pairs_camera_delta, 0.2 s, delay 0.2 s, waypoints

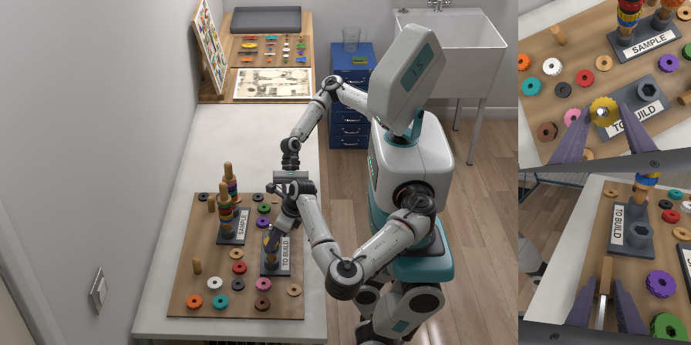R 114 157 1904, -1 99 -11, -100 0 6, 29. L 42 219 1661, -31 65 69, 37 -59 72, 48. Base. Camera 1335, -4 -78 -62

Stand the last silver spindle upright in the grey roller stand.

R: position x=+0 y=-1 z=+0 rotation rx=+0.1 ry=+0.1 rz=+0.0 grip=-29 | L: position x=+0 y=+0 z=+0 rotation rx=+0.2 ry=+0.0 rz=-0.1 grip=+19 | base forward=+0 left=+0 turn_left=+0.0
